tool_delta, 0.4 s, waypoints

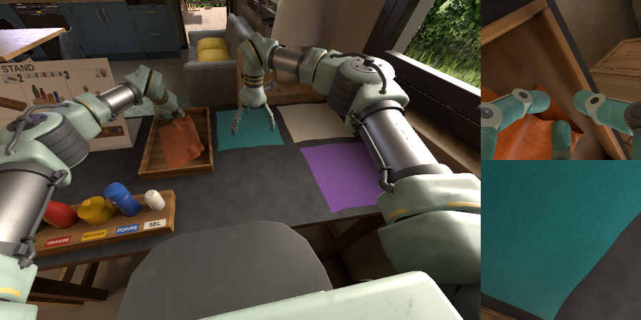R 41 402 544, 0 100 0, 17 0 -99, 142, tips 0 -82 147, 71 41 146, -71 41 146. L -280 426 641, -5 82 57, -16 -57 80, 24, tips 0 21 147, 17 -10 147, -17 -9 147. Base. Head -10 48. Camera 472, 0 75 66, 100 0 0

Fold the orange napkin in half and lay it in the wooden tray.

R501500500t500500499i500500500m500500500 L504492479506503502518t500508500i508495500m492495500 B500500500 E500500
